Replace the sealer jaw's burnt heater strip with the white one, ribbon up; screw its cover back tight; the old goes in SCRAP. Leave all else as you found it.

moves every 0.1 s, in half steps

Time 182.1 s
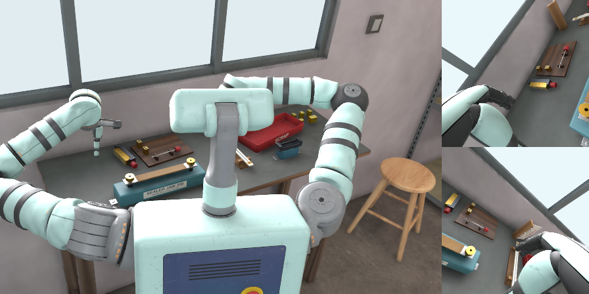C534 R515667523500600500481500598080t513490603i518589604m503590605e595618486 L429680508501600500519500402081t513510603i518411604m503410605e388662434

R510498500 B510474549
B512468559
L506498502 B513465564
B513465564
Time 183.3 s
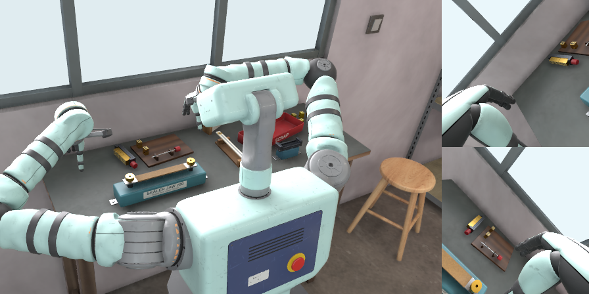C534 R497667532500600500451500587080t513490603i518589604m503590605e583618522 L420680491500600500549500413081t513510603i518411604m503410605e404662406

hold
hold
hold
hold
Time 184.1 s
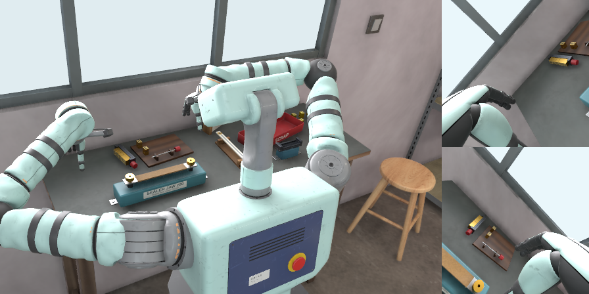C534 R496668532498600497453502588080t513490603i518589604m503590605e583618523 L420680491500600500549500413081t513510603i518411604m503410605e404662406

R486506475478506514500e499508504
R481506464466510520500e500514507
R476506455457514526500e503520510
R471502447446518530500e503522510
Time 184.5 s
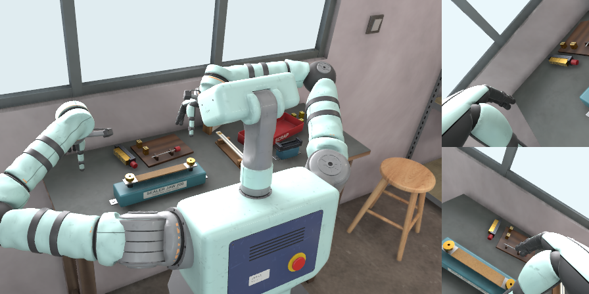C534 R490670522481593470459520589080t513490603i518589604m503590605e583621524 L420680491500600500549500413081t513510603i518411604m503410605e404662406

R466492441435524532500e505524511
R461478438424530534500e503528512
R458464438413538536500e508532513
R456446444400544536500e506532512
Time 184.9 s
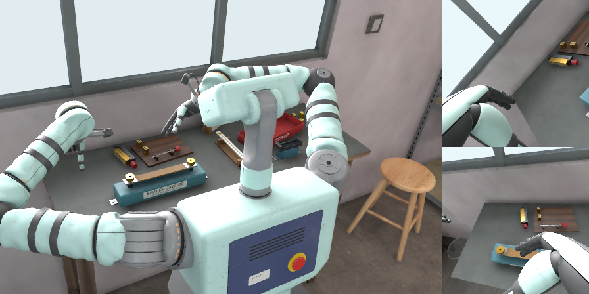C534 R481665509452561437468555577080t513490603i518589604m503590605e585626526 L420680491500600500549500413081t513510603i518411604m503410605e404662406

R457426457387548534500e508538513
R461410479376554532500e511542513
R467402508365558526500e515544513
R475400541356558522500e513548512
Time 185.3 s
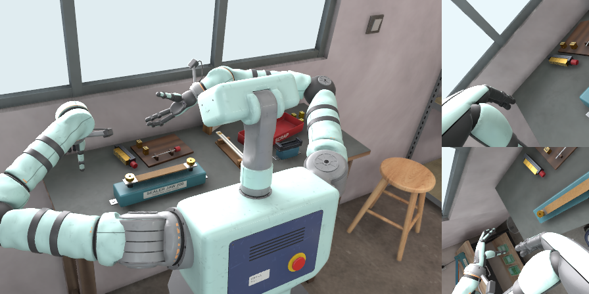C534 R471644505419485443471594516080t513490603i518589604m503590605e587633528 L420680491500600500549500413081t513510603i518411604m503410605e404662406

R485408573346556519500e515546511
R498424602337554518500
R507450621337554518500
R503478606356550519500
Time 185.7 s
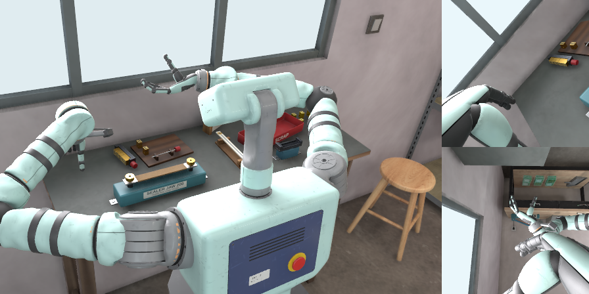C534 R469627532419455537444543429080t513490603i518589604m503590605e591642530 L420680491500600500549500413081t513510603i518411604m503410605e404662406

R487506567388546515500e470534508
R480526535412544506500e458528507
R490534517420540494500e462518505
R503536502423532487500e469512502
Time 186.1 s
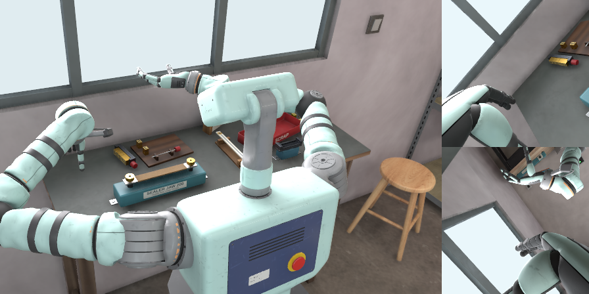C534 R467634541439495579421494439080t513490603i518589604m503590605e584647531 L420680491500600500549500413081t513510603i518411604m503410605e404662406

R513544492425526481500e474510501
R523560495419524479500e480514500
R533580499409524479500e492526501
R538584498406524479500e499532502
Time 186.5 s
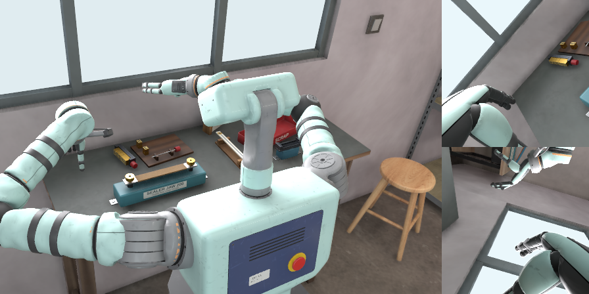C534 R473651540457555572410475465080t513490603i518589604m503590605e581651532 L420680491500600500549500413081t513510603i518411604m503410605e404662406

R541578488412522479500e502530501
R542566476420518477500e502526501
R541554468428514477500e502524501
R539544466436512479500e500524500
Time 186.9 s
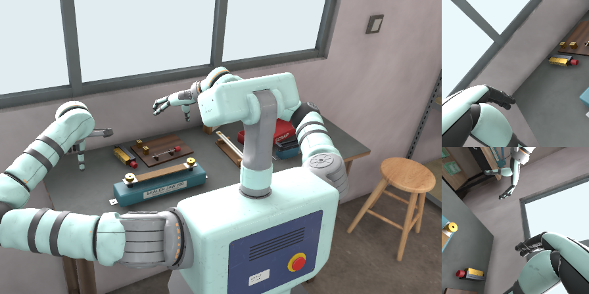C534 R482667534477592532403478492080t513490603i518589604m503590605e582657532 L420680491500600500549500413081t513510603i518411604m503410605e404662406

R542536476448512480500e506522499
R550536499459512478500e514524498
R558538522468514477500e520526497
R557534534478512479500e524522498
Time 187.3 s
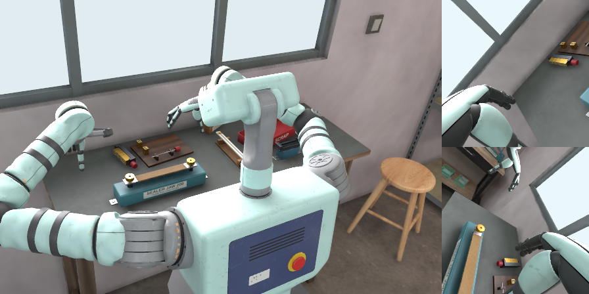C534 R492675533492600506400492505080t513490603i518589604m503590605e586662532 L420680491500600500549500413081t513510603i518411604m503410605e404662406

R545526530488510486500e518516498
R527514517494506491500e508510499
R512504504
hold
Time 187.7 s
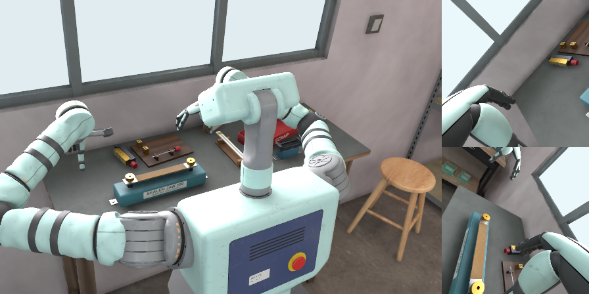C534 R499680538500600500401500510080t513490603i518589604m503590605e589664531 L420680491500600500549500413081t513510603i518411604m503410605e404662406

hold
R501496498500500500500
L504498501500502500500t500498501i500502501m500502500
L517496507500512500500t500493501i500507501m500508500
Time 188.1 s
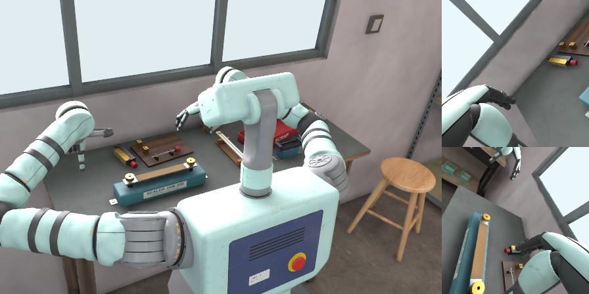C534 R498680537500600500401500510080t513490603i518589604m503590605e589664531 L420680491500600500548500412081t513510603i518411604m503411605e404662406

L533496519500526500500t500489501i500511501m500512500
L552496530500544500500t500487500i500512500m500512500
L568494539500558500500t500488500i500511500m500512500
L576494545500564500500t500488500i500511500m500512500
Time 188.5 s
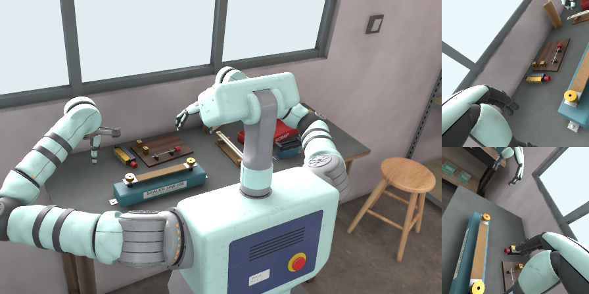C534 R498680537500600500401500510080t513490603i518589604m503590605e589664531 L433680499500600499512499401054t513494604i518427605m503427605e405666414

L579494547502566501500t500494500i500503500m500502500e526536573
L576494545503564500500t501481498i500512499m500506499e531534574
L570496540501558498500t500497500i500503500m500504500e531524569
L555496532501546498500t500490498i500508499m500506499
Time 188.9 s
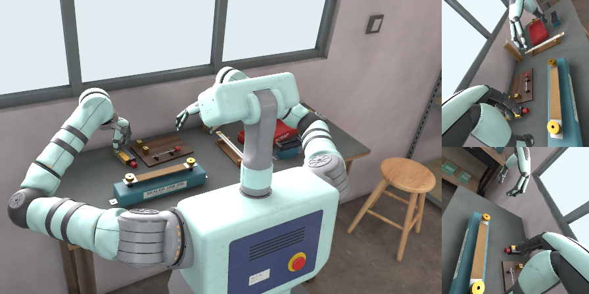C534 R498680537500600500401500510080t513490603i518589604m503590605e589664531 L449680509500600499467499406035t513482604i518436605m504434605e411672429

R501496498 L539496521500532500500t499505500i500499500m500502500
L521496508500518500500
L507496500
hold
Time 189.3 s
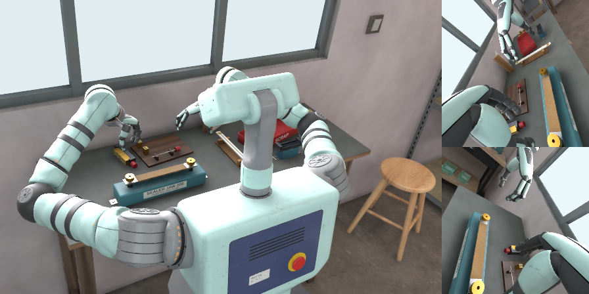C534 R499680538500600500401500510080t513490603i518589604m503590605e589664531 L452679511500600499456499410038t512486604i518436605m504435605e414673435

Li500499500
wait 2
L501496498
L502494497
hold
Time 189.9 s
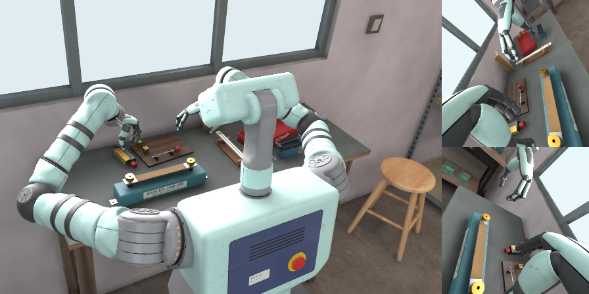C534 R498680538500600500401500510080t513490603i518589604m503590605e589664531 L452679511500600499456500410039t512486604i518435605m504435605e414672435

hold
hold
R500510500500522500500t500505501i500495501m500495500 L500512500502516501500
R499526502500546500500t500510501i500490501m500489500 L500528500502536501500
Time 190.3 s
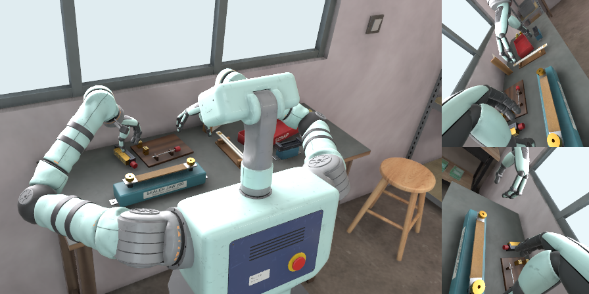C534 R498682538500600500402500522080t513492604i518586605m503587605e589664531 L452681511500600500448500414039t512486604i518435605m504435605e414674435

R497538500500568500500t500511501i500488501m500488500 L498542499500554500500
R497548500500584500500t500512500i500489500m500488500e487498501 L499552502500568500500e528540520
R496554502500592500500t500512500i500489500m500488500e469498502 L499560502500576500500e533538529
R496554502500596500500t500511500i500489500m500488500e450494504 L499562502500580500500e534524535
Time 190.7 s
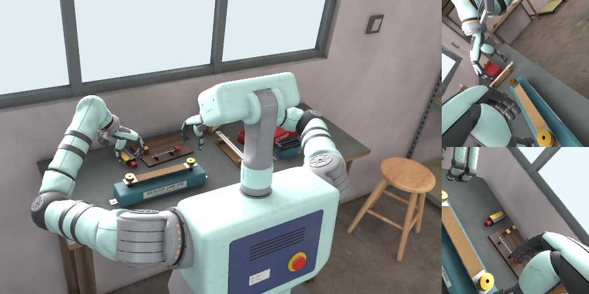C534 R498693539500600499435501576051t513507605i518571606m503571605e587663531 L452694512500600500412500452039t512486604i518435605m504435605e419681438

R498554503500596500500t500506500i500497500m500498500 L498562503500578500500
R498552503501590498500t501521497i500488498m500494499 L499554502502568501500
R497548500503574500500t500503500i500498500m500497500 L500546500502548501500
R498540499502554501500t501510498i500491499m500493499 L501536498500530500500
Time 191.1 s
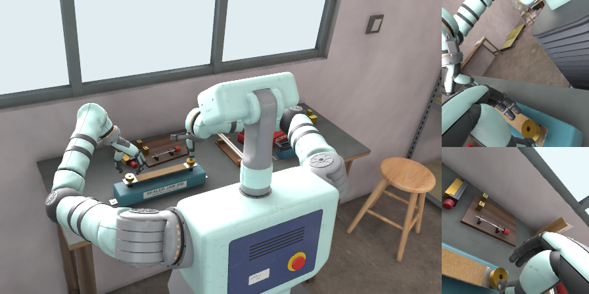C534 R497705540500600500491500600031t513519604i518562605m503565605e574661531 L451706513501600500400501495039t512486604i518435605m504435605e425683445

R501532498500530500500t499493501i500503501m500500501 L501528498
R501526498i500503500m500501500 L501520498500504503500
R501514498 L504510498
Rt500497500m500501500
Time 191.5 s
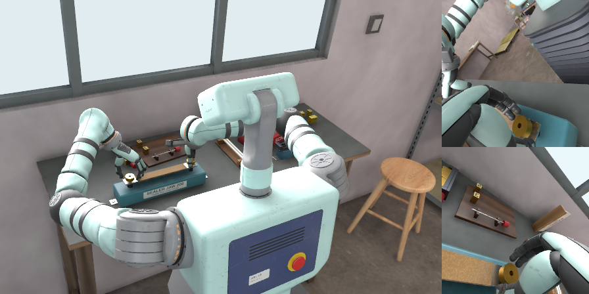C534 R497710540500600500499500600037t512514605i518564605m503565605e570662531 L452710513500600500400500500039t512486604i518435605m504435605e427685446

hold
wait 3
R502496497
R504494495
hold
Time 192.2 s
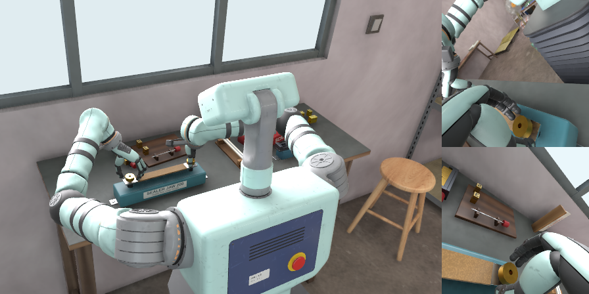C534 R497710540500600500499500600038t513514604i518565605m503565605e571662531 L452710513500600500400500499039t512486604i518435605m504435605e427685446

hold
hold
R501498498500498500500t500505500i500495500m500495500 L500498497500496500500t500495500i500505500m500504500
R500500500500494500500 L500498497500494500500
R501500498500494500500t500505500i500495500m500495500 L501498498500494500500i500505500m500504500
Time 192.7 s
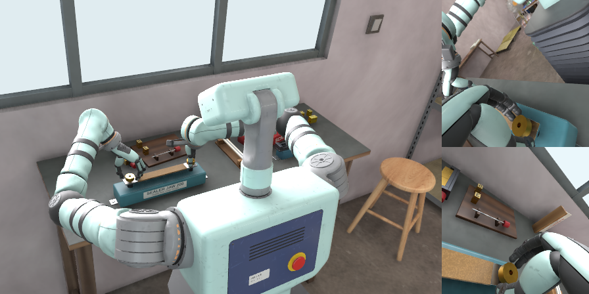C534 R497710540501600500497500600032t513517604i518561605m503562605e571663531 L451710513500600500400500497033t512483604i518439605m504438605e427686445

R501498498500494500500t500504500i500495500m500495500 L501498498500494500500t500497500i500505500m500504500
R501496498500492500500t500504500i500496500m500495500 L501498498500492500500t500497500i500504500m500504500
R501496498500492500500t500504500i500496500m500495500 L501496498500492500500t500497500i500505500m500504500
R502496497500488500500t500499500m500495500 L502496497500488500500t500497500i500499500m500504500
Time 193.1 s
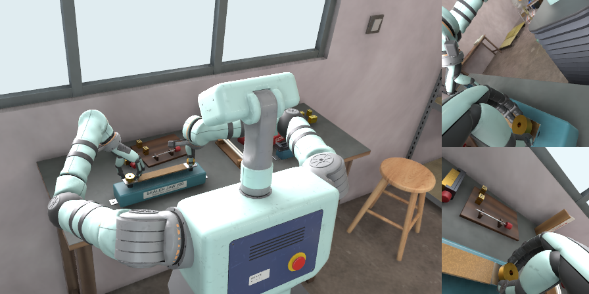C534 R497710540501600500492500600024t513520605i518557605m503556606e572664531 L451710513500600500400500492025t512480604i518442605m504442605e426687444

R501496496500478500500t500504499m500499499 L501498498500476500500t500497500m500499500
R501498496499448502500t501511497i500493498m500497498 L500498497500448500500t501497500i500504499m500501500e495532469
R501498496499420502500t501518495i500489497m500495498 L501498496502422501500t501490498i500509498m500503499
R502496497502408501500m500494498 L502496497502410501500t502484495i499514496m500506498
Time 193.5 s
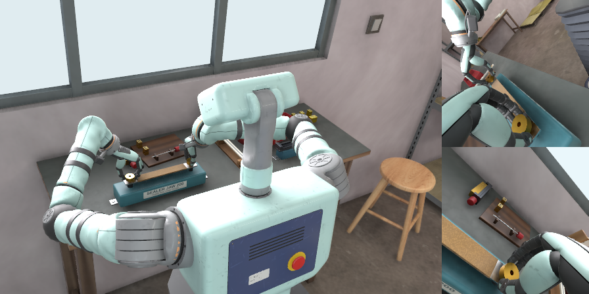C534 R497710540501600499455501589021t513522604i518556605m503556605e581668531 L451711513500600500411500455023t512478604i518443605m504443605e424693437

R502496497502406501500t501517495i499489497 L501496498501406498500t502483495i499514496e490530456
R501496498500406500500i499488496m501493497 L501496498501406498500t503482495i499514496m500506498
R501496498500406500500 L501496498500408500500t503483495e498516476
R501496498499406502500 L501496498500406500500
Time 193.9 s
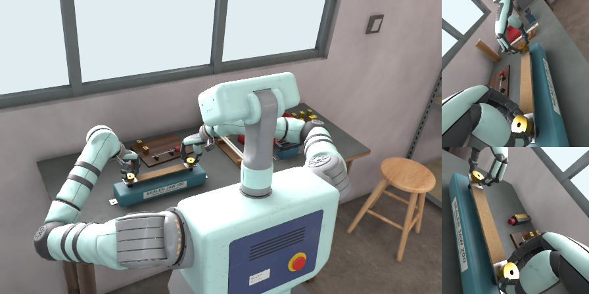C534 R497710539501600500408501538020t514522604i518555605m503555605e592671530 L452710513500600500462500407021t512477604i518444605m503444605e422697429

R501496498499406502500 L501496498500406500500
R501496498500406500500e473520500 L500496497500406500500e514502522
R501496498500412500500 L498496499502412501500
R500496497502444501500 L500496500502446501500
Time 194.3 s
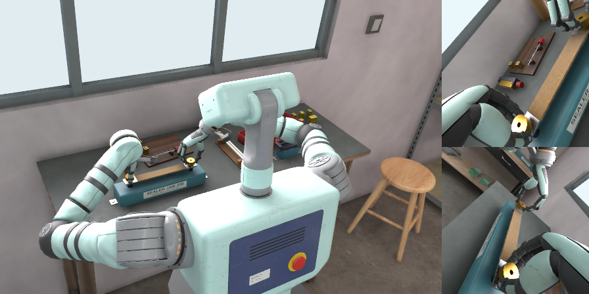C534 R497710540500600500405500470020t514522604i518555605m503555605e588674530 L452710513500600500531500405021t513477604i519444605m503445605e424698432

R500496497502480501500
L500496497
Rt498517495m500495499
Rt499513497i499492498m500496499 Lt502486496i499510497m500504499
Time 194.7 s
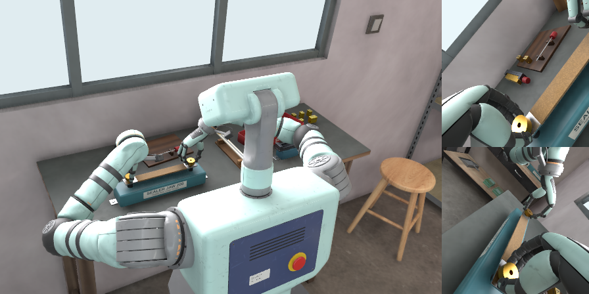C534 R497710540499600500408500462020t514522604i518555605m503555605e587675530 L452710513499600500538500407021t512478604i518444605m503445605e425698433

R500496497501502498500t500505499i500497499m500499499 L500496497500502500500t501495499i500503499m500501500
R500496497501506498500t500499500i500501500m500500499 L500496497500504500500t500501500i500499500m500499500
R501496498500508500500t500499500i500501500m500501500 L500496497500506500500t500501500i500499500m500499500
R501496498500506500500t500499500i500502500m500502500 L500496497500508500500t500502500i500499500m500498500
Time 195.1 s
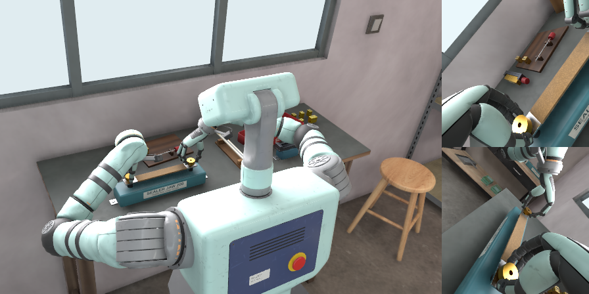C534 R497710540500600500406500465024t514520605i519557605m503556605e587674530 L452710513499600500535500406024t513480604i519442606m503444605e425698433

R501496498500506500500t500498500i500502500m500503500 L501496498500508500500t500502500i500498500m500497500
R500496497500512500500t500495500i500506500m500506500 L501496498501512498500t500505500i500494500m500494500
R500492497500538500500t499493500i499507500m500507500 L501490498500538500500t500507500i499493500m500493500
R501484496500568500500t499495500m500506500 L502484497500568500500t500505500
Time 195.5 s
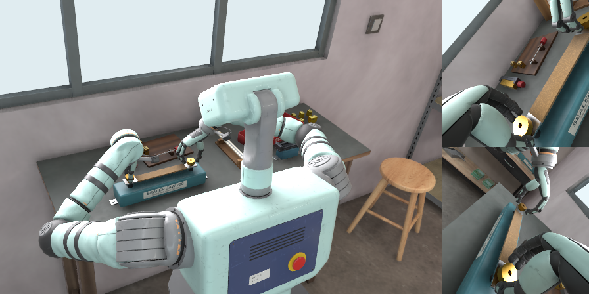C534 R497710540500600500402500480033t514516605i518562605m503562605e590673530 L452710513499600500520500402034t513484604i519437606m503438605e423697431

R502480497500588500500 L501482496500588500500e488494486
R500482497500598500500t499499500 L501482496500598500500m501498500e496494499
R496488502500602500500 L502488501501602498500e504488518
R493492507500602500500 L505494506501602498500e512484535
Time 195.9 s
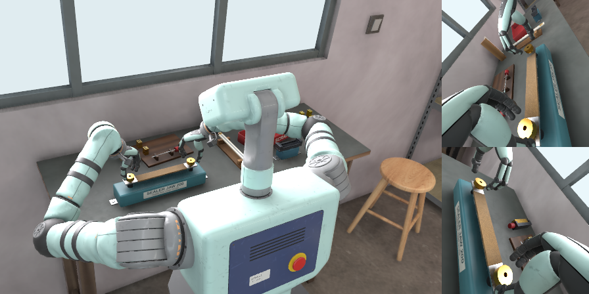C534 R497707540501600500413501549039t513513605i518565605m503565605e591666531 L452707513500600500450500413040t512487604i518435606m504435605e422695431

R493496510499602502500 L509496504500602500500e517476552
R499498512500604500500 L513496499500602500500e520468558
R505496514501604498500 L516496494500602500500e523460561
R507496510503596500500 L516496492502594501500e524458559
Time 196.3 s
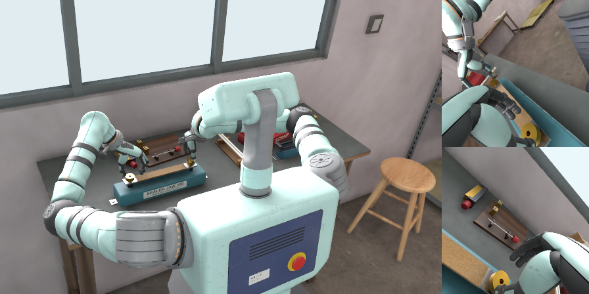C534 R496707543500600499473501596039t513513605i518565605m503565605e577661532 L454707514500600500404500473040t512487604i518435606m504434605e426688442

R506500505503560500500 L509500494502558501500
R504504501 L505504496500520500500
R502504497 L502502497
R502500497498500499500
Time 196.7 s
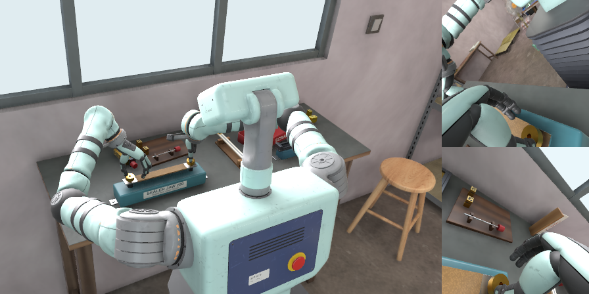C534 R497707544500600500499500600039t513513605i518565605m503565605e571658531 L455708513501600500400501500040t512487604i518435606m504434605e428685447

hold
hold
R501496491 L494494498t501500500
R502492484 L490492497
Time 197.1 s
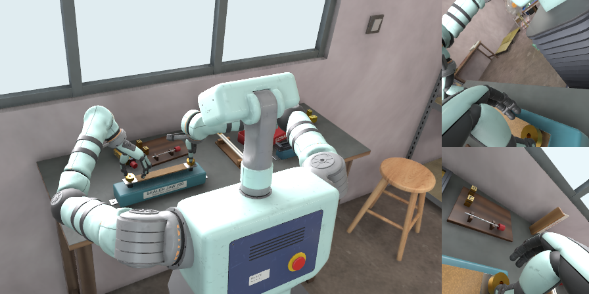C534 R497707543500600500499500600039t513513605i518565605m503565605e571658531 L455708513500600500400500499040t512487604i518435606m504434605e427685447

R502498484 L488500496
R502508487 L490508497
R501512498 L501510498
R503510510 L512510497
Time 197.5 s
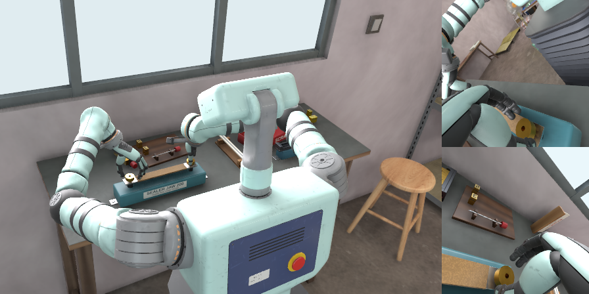C534 R497709541501600500499500600039t513513605i518565605m503565605e571658531 L453709513500600500400500499040t513487604i518435606m504434605e427686446

R514504515 L519504487
R524498518 L522498476t500499500
R521498525t499505499 L528498481
R512498531 L535496493t500495500
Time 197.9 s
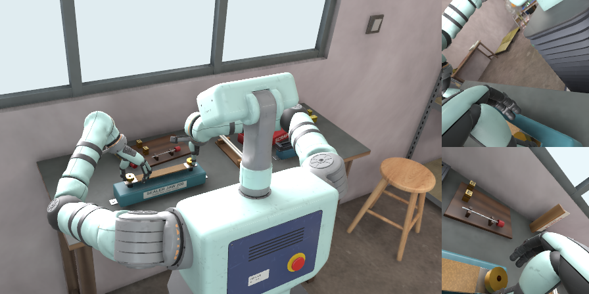C534 R500710545501600500499500600046t512506604i518565605m503565605e575660532 L457710509500600501400500499044t513491605i518435606m504434605e427688444

R495498531t501510499 L532496511t499494500
R481498526t503511500 L525498523t498493500
R470498511t505508500 L511498530t494493500
R466496495t509507501 L494500533t490496499
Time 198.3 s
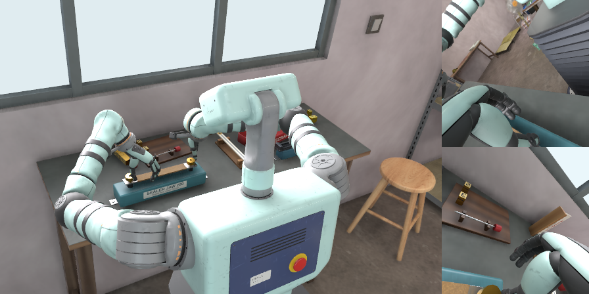C534 R498710550501600500499500600036t505517603i518565605m503565605e572661531 L462710513500600500400500499037t518483605i518435606m504434605e430688448

R471498479t511502501 L478500524t491500499
R482496467t509497501 L469498509t494504500
R500496463t506493501e496506499 L469494492t497505500
R516496467t502491501 L476494478t500505500
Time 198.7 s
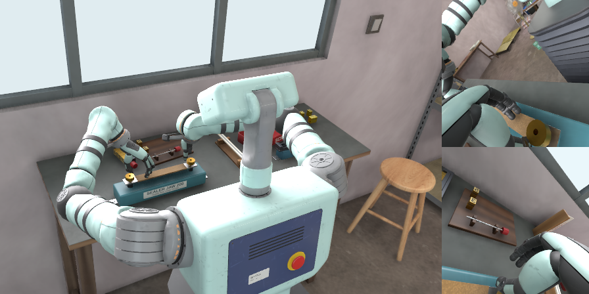C534 R494710546501600500499500600031t518521604i518565605m503565605e569661531 L456710517501600500400501499036t508483604i518435606m504434605e430685449

R527496480t498491501 L489496470t502505501
R533496495t495491501 L501496468t505504501
R533496509t494494501 L515496472t507501501
R525496523t492499500 L528496478t508498500e503514492
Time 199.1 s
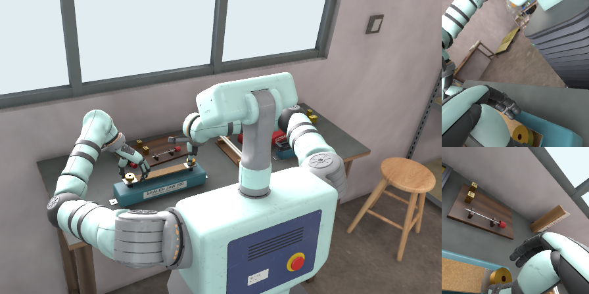C534 R499710544500600500499500600046t520506605i518565605m503565605e574660532 L455710511500600501400500499045t508492604i518435606m504434605e426687444

R511496533t491505500 L535496493t507495500e514512505
R497498532t492510500 L535496510t504493500
R481498526t497514500 L525498523t501492500
R471498516t503515500 L512498531t497492500
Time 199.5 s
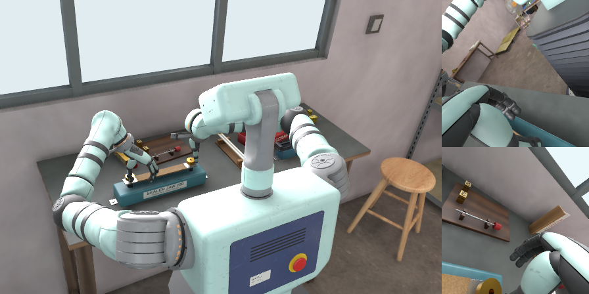C534 R499709549501600500499500600046t504507604i518565605m503565605e574661531 L462710511500600500400500499042t522489604i518435606m504434605e429688446

R468498497t508512500 L495500531
R468498482t512508500 L481500526t491499500
R466498478t513501501 L480498525t491503500
R471498479t511495501 L482498519t493507500
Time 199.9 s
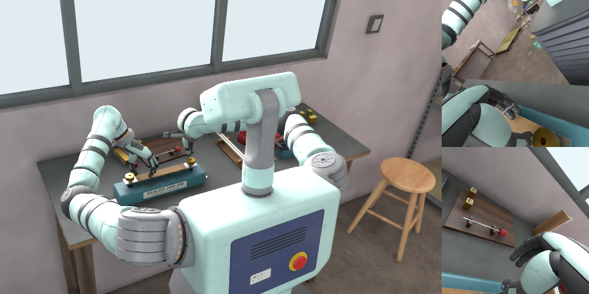C534 R493710548501600499499501600030t511523603i518565605m503565605e568661530 L459710518500600500400500499034t513481604i518435606m504434605e432685451

R485496472t505493501 L478496506t497506500
R507494463t499493501 L469494492t501504500
R528496464t497495501 L469496471
R541498473 L478498455
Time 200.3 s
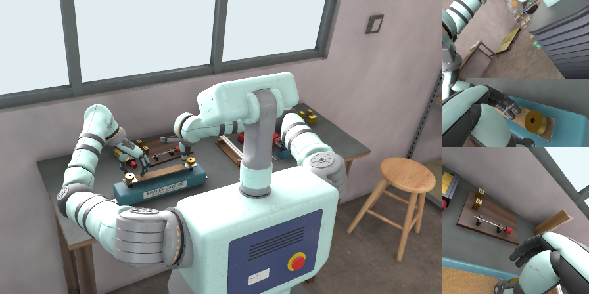C534 R493710541500600500499500600038t514515604i518565605m503565605e567660531 L453710517500600500400500499040t512486604i518435606m504434605e430684449

R531498485 L489498467
Rt499499500 L497498488
hold
hold
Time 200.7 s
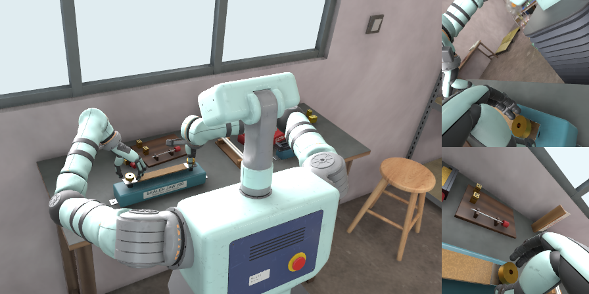C534 R497710540500600500499500600039t513513605i518565605m503565605e570659531 L451710513500600500400500499040t512487604i518435606m504434605e427685446

hold
hold
hold
hold
hold
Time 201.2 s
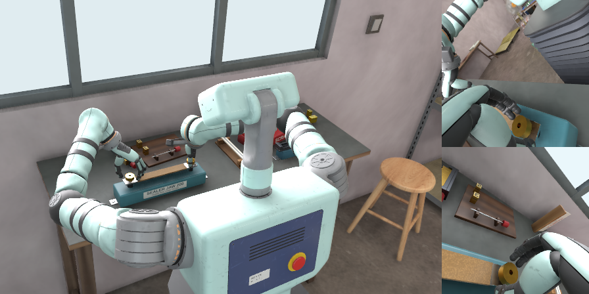C534 R497710540501600500499500600039t513513605i518565605m503565605e570659531 L451710513500600500400500499040t512487604i518435606m504434605e427685446

R502488504 L510488500
R503482510 L516480499
R502486511 L516484499
R505494511 L512494497
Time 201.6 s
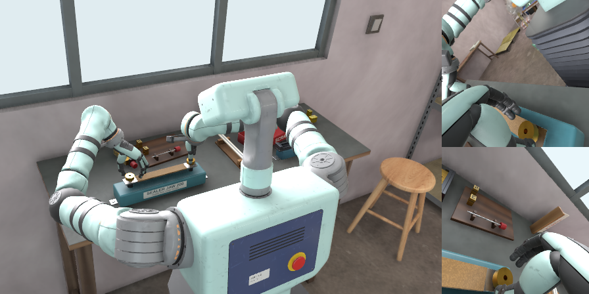C534 R497708542500600500499500600039t513513605i518565605m503565605e571658531 L454708513500600500400500499040t512487604i518435606m504434605e427684446

R513498509 L512498487
R522498511 L515498476
R520498517 L522498479
R514498525t499501500 L528498488t502498501
